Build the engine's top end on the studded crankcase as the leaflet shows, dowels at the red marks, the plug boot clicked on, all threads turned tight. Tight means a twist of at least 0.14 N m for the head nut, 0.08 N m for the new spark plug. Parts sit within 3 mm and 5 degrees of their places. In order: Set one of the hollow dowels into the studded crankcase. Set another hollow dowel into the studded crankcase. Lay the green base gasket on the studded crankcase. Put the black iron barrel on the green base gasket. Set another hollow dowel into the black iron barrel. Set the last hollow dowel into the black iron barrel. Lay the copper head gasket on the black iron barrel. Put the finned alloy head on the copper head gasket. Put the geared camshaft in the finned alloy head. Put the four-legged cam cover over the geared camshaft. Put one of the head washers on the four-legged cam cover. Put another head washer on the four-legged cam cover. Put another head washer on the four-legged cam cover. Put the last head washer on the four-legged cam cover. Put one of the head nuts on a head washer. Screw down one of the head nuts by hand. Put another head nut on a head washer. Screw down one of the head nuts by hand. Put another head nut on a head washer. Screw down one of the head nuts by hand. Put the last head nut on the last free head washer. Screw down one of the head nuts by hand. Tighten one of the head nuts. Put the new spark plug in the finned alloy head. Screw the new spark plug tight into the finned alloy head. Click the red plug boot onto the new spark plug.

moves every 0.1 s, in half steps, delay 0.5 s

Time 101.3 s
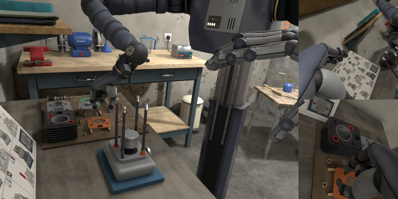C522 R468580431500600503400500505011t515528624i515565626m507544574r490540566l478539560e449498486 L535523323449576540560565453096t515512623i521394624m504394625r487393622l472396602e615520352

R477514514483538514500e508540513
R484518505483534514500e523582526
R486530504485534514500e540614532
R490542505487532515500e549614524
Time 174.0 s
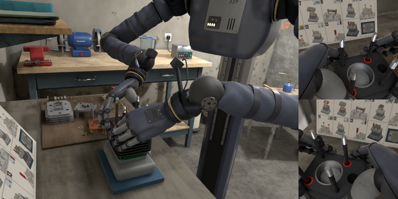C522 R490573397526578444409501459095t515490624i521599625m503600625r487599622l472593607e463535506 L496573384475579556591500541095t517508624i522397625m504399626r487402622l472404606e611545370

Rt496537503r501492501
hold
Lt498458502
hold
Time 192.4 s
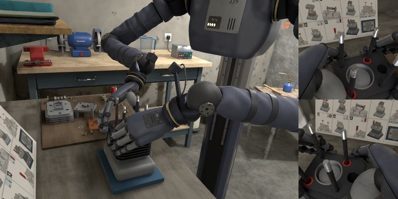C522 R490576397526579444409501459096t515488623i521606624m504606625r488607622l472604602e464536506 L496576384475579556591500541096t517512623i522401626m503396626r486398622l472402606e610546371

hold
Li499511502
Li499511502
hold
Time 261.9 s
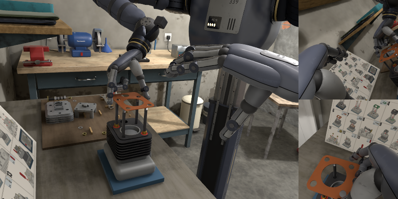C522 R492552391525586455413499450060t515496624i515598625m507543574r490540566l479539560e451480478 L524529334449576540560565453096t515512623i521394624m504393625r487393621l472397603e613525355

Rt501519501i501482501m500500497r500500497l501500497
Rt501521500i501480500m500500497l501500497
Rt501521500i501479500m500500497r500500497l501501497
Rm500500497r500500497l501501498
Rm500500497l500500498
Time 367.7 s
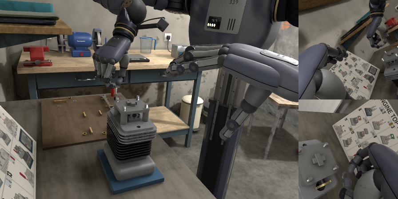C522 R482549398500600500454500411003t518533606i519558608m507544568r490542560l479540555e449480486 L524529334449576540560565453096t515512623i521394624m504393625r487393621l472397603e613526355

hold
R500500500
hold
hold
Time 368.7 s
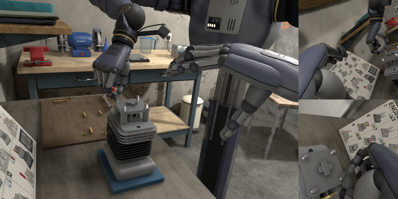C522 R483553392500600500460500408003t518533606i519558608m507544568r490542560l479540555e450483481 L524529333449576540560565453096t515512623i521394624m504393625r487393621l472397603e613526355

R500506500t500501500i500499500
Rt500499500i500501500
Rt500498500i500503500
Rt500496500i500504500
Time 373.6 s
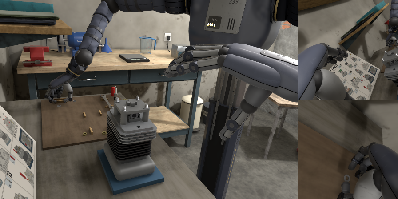C522 R413599480500600500404500470014t518526607i518567608m507544574r490540566l479539559e458494541 L523529333449576540560565453096t515512623i521394624m504393625r487393621l472397603e613525355

R487522507
R494514506
R499504502
Rt499500500
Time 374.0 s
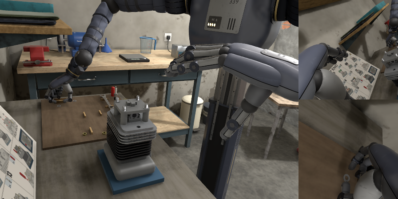C522 R412600481500600500404500471014t518526607i518567608m507544574r490540566l479539559e458494541 L524529334449576540560565453096t515512623i521394624m504393625r487393621l472397603e613525355

hold
Rt500504500i500496501
Rt500505500
Ri500495500
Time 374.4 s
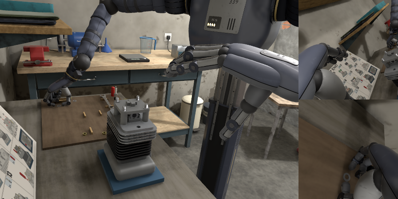C522 R410604483500600500404500471014t518526607i518567607m507544574r490540566l479539559e456496538 L523529333449576540560565453096t515512623i521394624m504393625r487393621l472397603e613525355

Rt500503500i500495500
Ri500495500
Rt500502500i500495500
Rt500502500i500495500
Ri500498500
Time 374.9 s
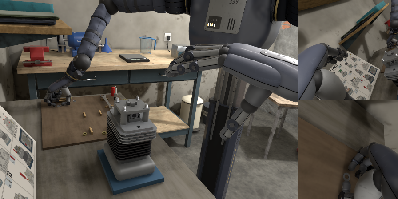C522 R410604483500600500404500471010t517529607i518564608m507544574r490540566l479539559e456496538 L524529333449576540560565453096t515512623i521394624m504393625r487393621l472397603e613525355

Rt500501499i500498499
Rt501503498i501497498m500500497r500500497l501500498
hold
Rt501504498i501495498m500500497l501500497
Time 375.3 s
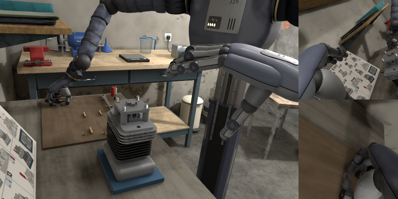C522 R410604483500600500404500471004t517533607i518559608m507544574r490540566l479539559e456496538 L524529334449576540560565453096t515512623i521394624m504393625r487393621l472397603e613525355

Rt500504498m500500497r500500497l500500497
Rm500500497
Rm500500497r500500497l500500498
R500500500
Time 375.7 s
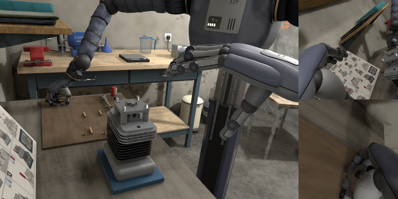C522 R410604483500600500404500471003t518533607i518558608m507544573r491540564l479539558e456496538 L524529334449576540560565453096t515512623i521394624m504393625r487393621l472397603e613525355

R501488498m500500497r499501498l500501498
R504474495
R514462481i501496498m500501498
R528458465500498500500t500502498r500501500l500501500
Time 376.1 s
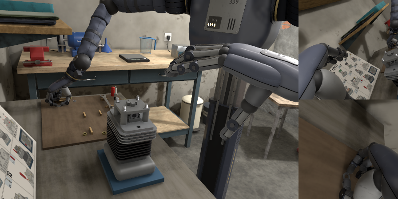C522 R410604483500600500404500471003t518533607i518558608m507544569r491540561l479539555e456496538 L524529334449576540560565453096t515512623i521394624m504393625r487393621l472397603e613525355

R538456451500496500500m500500501
R543454442m500499502r500501501l500500501
R546454441500498500500
R546454439500496500500
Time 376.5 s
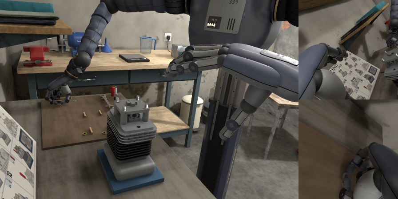C522 R411601482500600500404500471003t518533607i518558608m507544566r490541559l478540553e457495540 L523529334449576540560565453096t515512623i521394624m504393625r487393621l472397603e613525355

R546456439e487494475
R547456437500498500500e484492466
R547458437500496500500
R549460438
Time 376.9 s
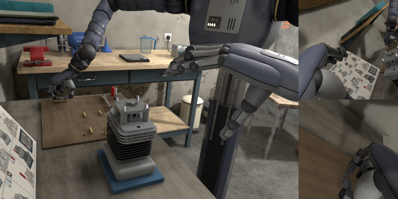C522 R419591471500600500405500469003t518533607i519558608m507544567r490542559l478540554e457493541 L524529334449576540560565453096t515512623i521394624m504393625r487393621l472397603e613525355

R549460438500498500500
R549462438500496500500
R549462436e481490440
R551462436501498498500l501500500
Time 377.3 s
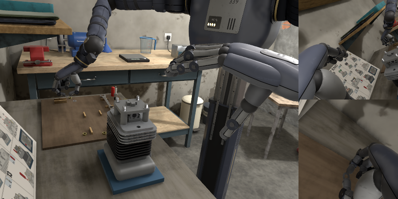C522 R429581457499600500405499467003t518533607i519558608m507544567r490542560l478540554e455491536 L524529334449576540560565453096t515512623i521394624m504393625r487393621l472397603e613525355

R550462434501496498500
R549464436500496500500t499502499
R549464436500496500500
R549464436e495488423 Le502500501
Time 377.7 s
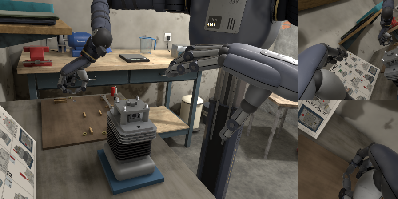C522 R440572444499600500406499465003t518533607i519558608m507544567r490542560l478540554e451491527 L524529334449576540560565453096t515512623i521394624m504393625r487393621l472397603e613525355

R549464436500496500500e497482424
R548462435500496500500
R550464434
R550466434500496500500
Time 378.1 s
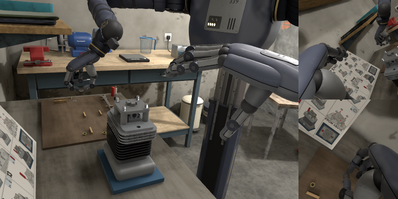C522 R451564429500600500407500463003t518533607i519558608m507544567r490542560l479540554e448489513 L524529333449576540560565453096t515512623i521394624m504393625r487393621l472397603e613525355

R550472434
R552476435500496500500e522486417
R554482433
R555486431500496500500
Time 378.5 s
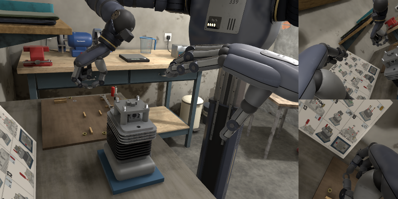C522 R461556415500600500408500461003t517533607i519558608m507544567r490542560l479540554e447487496 L524529333449576540560565453096t515512623i521394624m504393625r487393621l472397603e613525355

R555494431
R554500433500496500500e538502424
R550504440e537502434
R541506450498498499500e533506448
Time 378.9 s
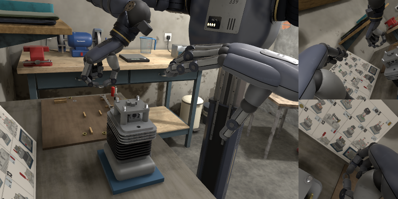C522 R473550400500600500409500458003t517533607i519558608m507544567r490542560l479540554e450484478 L523529334449576540560565453096t515512623i521394624m504393625r487393621l472397603e613525355

R526516470498498499500
R511522487
R503516497
R500506500
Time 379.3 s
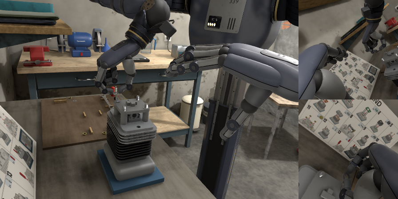C522 R485549385500600501410500456003t517533607i519558608m507544567r490542560l479540554e457485461 L524529333449576540560565453096t515512623i521394624m504393625r487393621l472397603e613525355

hold
hold
R501504503
R501510503
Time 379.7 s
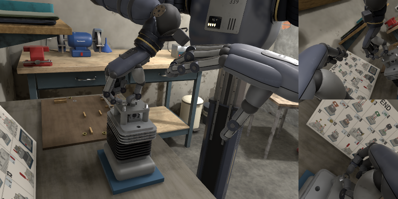C522 R489553379500600500411500455003t517533607i519558608m507544567r490542560l479540554e463487453 L524529333449576540560565453096t515512623i521394624m504393625r487393621l472397603e613525355

R499514502
R499512502
R500510500
R500512500
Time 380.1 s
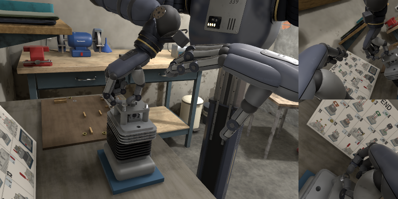C522 R490553379500600500411500455003t517533607i519558608m507544567r490542560l479540554e463487453 L524529333449576540560565453096t515512623i521394624m504393625r487393621l472397603e613525355

Rt500501500i500499500
Rt500499500i500501500
R502500501t500497500i500503500
Rt500496501i499504500
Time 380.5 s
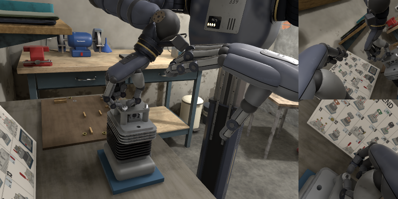C522 R489555380500600500411500455003t517533607i519558608m507544567r490542560l479540554e463489453 L524529334449576540560565453096t515512623i521394624m504393625r487393621l472397603e613525355

Rt500495501i499508500m500500502r500500502l500500502
Rt500497499i499506500m500500505l500499503
Rt500499499m500500505l500499504
Rm499500504r500500502
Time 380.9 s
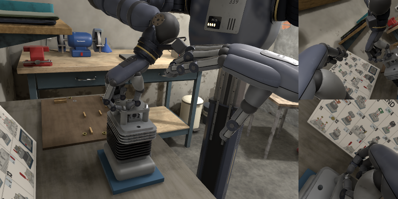C522 R489557380500600500411500455003t517532607i519558608m507544567r490542560l479540554e463490453 L523529333449576540560565453096t515512623i521394624m504393625r487393621l472397603e613525355

Rm499500503
Rr500500502l501500502
Rm500500501r500500502
hold
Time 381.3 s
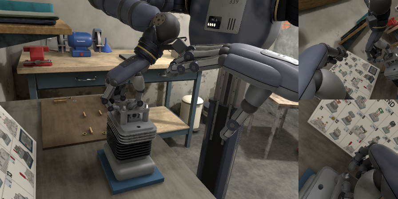C522 R490557380500600500411500455012t517527607i518566608m507543570r490542561l478540556e463490453 L524529333449576540560565453096t515512623i521394624m504393625r487393621l472397603e613525355

R500496500r500499501
R497482503500498500500r500499501
R495466509500494500500
R486452525500486500500r500499501
R476446545500476500500e461458563
R463450564500468500500e453456590
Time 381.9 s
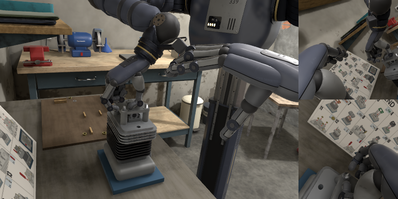C522 R490557380500600500411500455012t517528607i518566608m506543574r490542565l479539560e463490453 L524529333449576540560565453096t515512623i521394624m504393625r487393621l472397603e613525355

R455458576500462500500
R450478585500460500500
R449500589501462498500
R449520589503466499500
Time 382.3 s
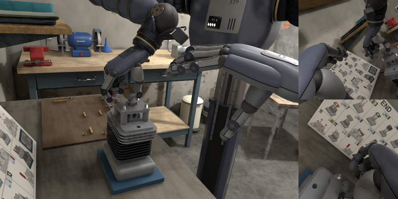C522 R489552381500600500412500452012t517528607i518566608m506543574r490541565l479539560e460486457 L524529333449576540560565453096t515512623i521394624m504393625r487393621l472397603e613525355

R450530587502468501500e492514634
R450534585500470500500e504510629
R451536583500472500500e514516628
R452540586500472500500e524518618
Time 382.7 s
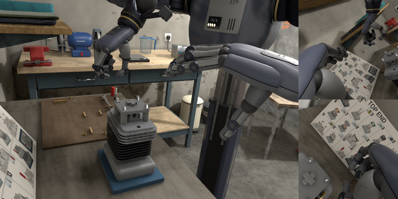C522 R479542398499600499430499429012t517528607i518566608m506543574r490540566l479539560e450480481 L524529333449576540560565453096t515512623i521394624m504393625r487393621l472397603e613525355

R453542584501472498500t500499500i499501500
R451538583500472500500
R452540586500472500500
R452538586500472500500
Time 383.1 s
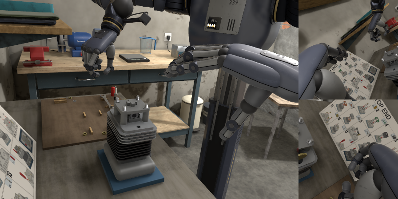C522 R468548417500600500450500414012t517528607i518566608m506543574r490540566l479539560e448483511 L523529333449576540560565453096t515512623i521394624m504393625r487393621l472397603e613525355

R452538586500470500500
R453540584500472500500
R453540584500472500500
R455540584502474501500
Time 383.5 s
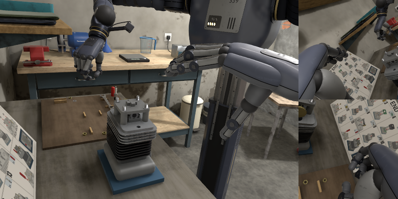C522 R458556435500600500469500405013t517527607i517567608m506543574r490540566l479539560e454486535 L524529334449576540560565453096t515512623i521394624m504393625r487393621l472397603e613525355

R455540584502478501500e523506526
R457544583500480500500e517506518
R458546581500484500500e513504511
R460548582500488500500
